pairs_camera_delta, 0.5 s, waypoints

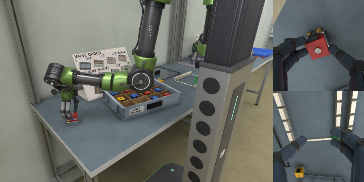R 451 -211 1364, 0 91 41, 69 30 -66, 44, tips 0 -31 146, 12 30 147, -12 30 147. L -314 110 878, -1 91 41, 19 -40 90, 38, tips 0 27 146, 12 -30 147, -12 -26 147. Base. Camera 512, 1 -91 -41

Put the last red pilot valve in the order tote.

R: position x=+0 y=+0 z=+0 grip=-1 thumb thumb_x=+0 thumb_y=+1 thumb_z=+0 index index_x=+0 index_y=+0 index_z=+0 middle middle_x=+0 middle_y=-1 middle_z=+0 | L: position x=+26 y=-29 z=-28 rotation rx=-1.2 ry=+11.4 rz=+15.3 grip=-19 thumb thumb_x=+0 thumb_y=-13 thumb_z=-4 index index_x=+0 index_y=+10 index_z=-2 middle middle_x=+0 middle_y=+10 middle_z=-3 | base forward=+0 left=+0 turn_left=+0.0
